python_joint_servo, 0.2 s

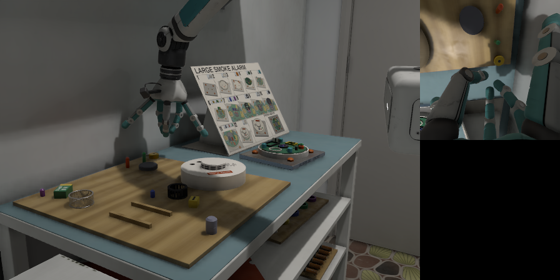R joints 25 62 61 2 50 40, 720 -296 93, 12 -3 -99, 40 -91 7, 19, tips 0 -19 147, 112 -36 130, 9 12 149, -11 15 146, -109 -35 133. Torso joints 753. Base. Camera 187 655 326, 38 -90 -23, -92 -39 0
arm.servo_j([0.431, 1.086, 1.056, 0.033, 0.879, 0.706])
arm.gripper.move(0.019)
arm.move_thumb(0.000, -0.019, 0.147)
arm.move_index(0.112, -0.036, 0.130)
arm.move_middle(0.009, 0.012, 0.149)
arm.move_ring(-0.011, 0.015, 0.146)
arm.move_little(-0.109, -0.035, 0.133)
torso.move(0.753)
base.move(0.000, 0.000, 0.000)

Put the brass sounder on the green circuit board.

arm.servo_j([0.427, 1.105, 1.019, 0.038, 0.901, 0.559])
arm.gripper.move(0.039)
arm.move_thumb(0.000, -0.028, 0.147)
arm.move_index(0.113, -0.036, 0.129)
arm.move_middle(0.016, 0.022, 0.147)
arm.move_ring(-0.016, 0.022, 0.147)
arm.move_little(-0.113, -0.036, 0.129)
